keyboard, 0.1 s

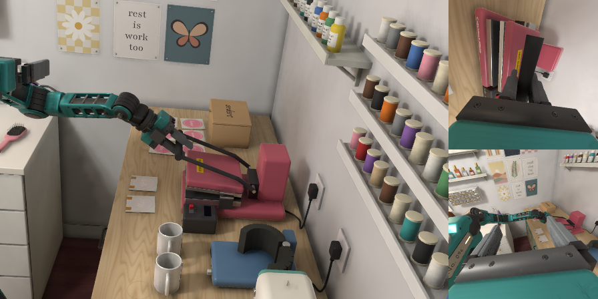R -335 339 874, 12 19 97, 99 -6 -11, 94. L -33 704 1301, 82 57 4, 57 -82 3, 26. Camera 869, 5 47 88, 99 -11 0

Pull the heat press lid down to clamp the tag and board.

L> x25
